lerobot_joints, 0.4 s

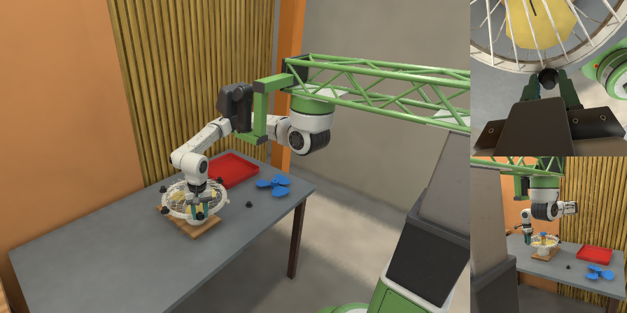R joints 9 84 -101 113 -100 82 -45, 588 286 172, 0 0 -100, -50 -87 0, 33. Torso joints 452. Base. Camera -91 765 873, 62 -62 -48, -71 -71 -1
{"j1.pos": 9.0, "j2.pos": 84.0, "j3.pos": -101.0, "j4.pos": 112.8, "j5.pos": -99.7, "j6.pos": 82.2, "j7.pos": -45.3, "grip.pos": 35, "t1.pos": 451.6, "forward.pos": 0.0, "left.pos": 0.0, "turn_left.pos": 0.0}

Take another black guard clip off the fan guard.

{"j1.pos": 9.0, "j2.pos": 84.0, "j3.pos": -100.9, "j4.pos": 112.7, "j5.pos": -99.6, "j6.pos": 82.2, "j7.pos": -45.4, "grip.pos": 0, "t1.pos": 451.6, "forward.pos": 0.1, "left.pos": -0.1, "turn_left.pos": 0.0}
